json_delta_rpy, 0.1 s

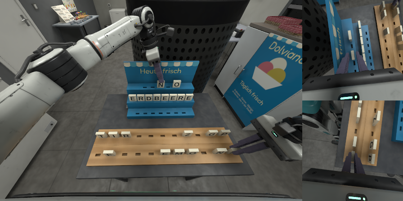R 276 -349 908, -1 31 -95, 100 2 -1, 11. L 589 -52 1039, 0 -31 -95, -100 -2 0, 28. Base. Head 0 48. Camera 149 0 1353, 67 0 -74, 0 -100 0

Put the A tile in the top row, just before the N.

{"right": {"position": {"x": 1.5, "y": 1.8, "z": 15.9}, "grip": 0.00}, "left": {"position": {"x": -16.0, "y": 7.0, "z": 5.5}}}
